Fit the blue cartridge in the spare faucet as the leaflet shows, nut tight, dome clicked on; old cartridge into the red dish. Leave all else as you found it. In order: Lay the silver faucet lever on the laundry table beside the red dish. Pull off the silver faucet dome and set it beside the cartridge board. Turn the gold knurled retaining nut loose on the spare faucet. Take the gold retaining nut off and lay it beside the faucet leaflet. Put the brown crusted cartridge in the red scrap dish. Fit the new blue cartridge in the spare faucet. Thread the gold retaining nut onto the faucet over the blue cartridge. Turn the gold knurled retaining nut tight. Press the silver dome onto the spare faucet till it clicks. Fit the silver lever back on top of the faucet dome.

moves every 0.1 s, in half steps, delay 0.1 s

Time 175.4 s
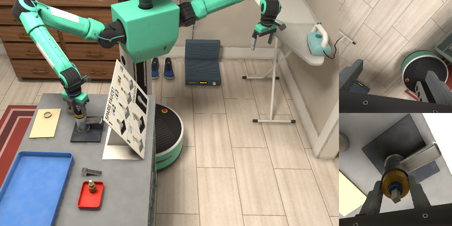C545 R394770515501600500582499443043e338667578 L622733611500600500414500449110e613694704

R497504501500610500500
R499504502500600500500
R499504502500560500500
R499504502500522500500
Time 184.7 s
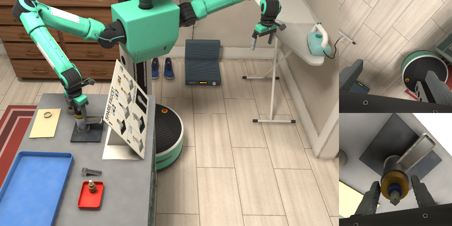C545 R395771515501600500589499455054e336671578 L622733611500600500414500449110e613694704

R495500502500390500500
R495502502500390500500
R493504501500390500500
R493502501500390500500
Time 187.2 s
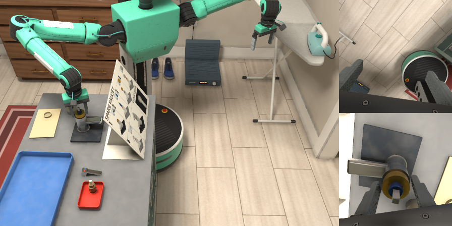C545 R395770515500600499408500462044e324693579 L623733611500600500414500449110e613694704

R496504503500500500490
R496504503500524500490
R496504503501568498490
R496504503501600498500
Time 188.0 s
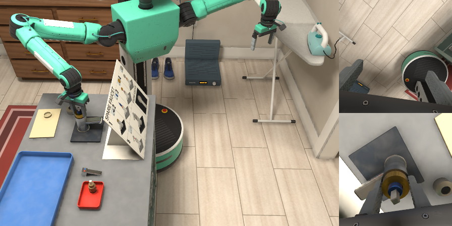C545 R394771515500600500415500553044e326689578 L622733611500600500414500449110e613694704

R498504504500614500500
R498504504498614499500
R498504504498614499500
R499504502498614499500
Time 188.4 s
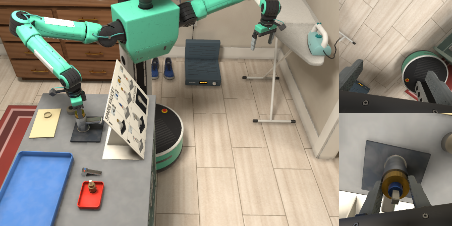C545 R394771515500600500482500598044e327686578 L622733611500600500414500449110e613694704

R499504502498614499500
R499504502498614499500
R499504502498614499500
R497504501498614499500
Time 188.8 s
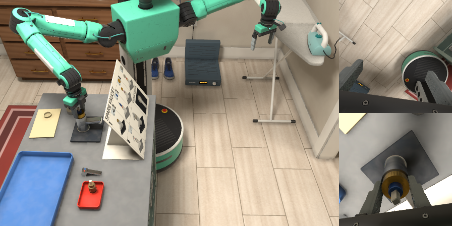C545 R394771515500600501561499579044e329682578 L622733611500600500414500449110e613694704

R497504501498612499500e521482475
R497504501497612501500
R498504499499614502500
R498504499500614500500
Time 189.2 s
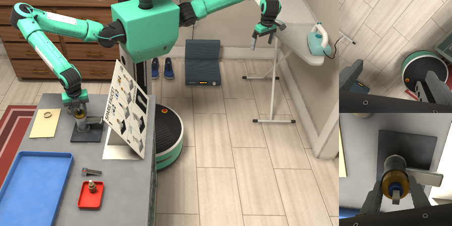C545 R394771515501600500600499509044e332676578 L623733611500600500414500449110e613694704

R497504501500614500500
R497504501500608500500
R497504501500598500500
R497504501500582500500
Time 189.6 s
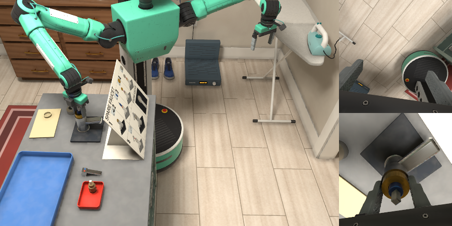C545 R395771515501600500575500434044e337669578 L623733611500600500414500449110e613694703

R497504501500566500500
R497504501500552500500
R497504501500544500500
R497504501500534500500
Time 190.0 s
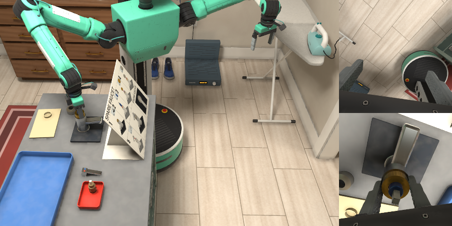C545 R395771515500600500540500408044e341665577 L623733611500600500414500449110e613694704

hold
hold
R494502499500502500500
hold
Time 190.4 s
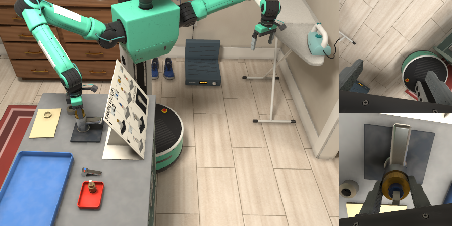C545 R395771515500600500529500404044e342664577 L623733611500600500414500449110e613694704

R494502499500514500500
R496502500500536500500
R496502500500540500500
R496502500500524500500
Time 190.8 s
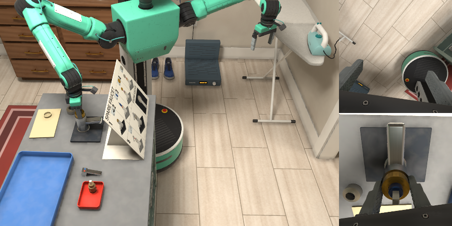C545 R395771515500600500513500401044e344662576 L623733611500600500414500449110e613694704

hold
hold
R495502502500506500513
hold
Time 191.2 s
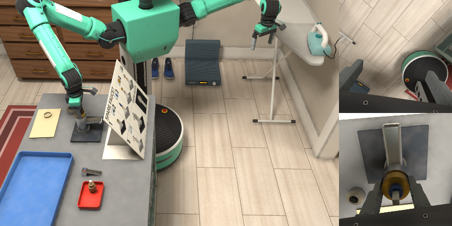C545 R395771515500600500510500400043e344662576 L623733611500600500414500449110e613694704

hold
hold
hold
R495494502
R495486502
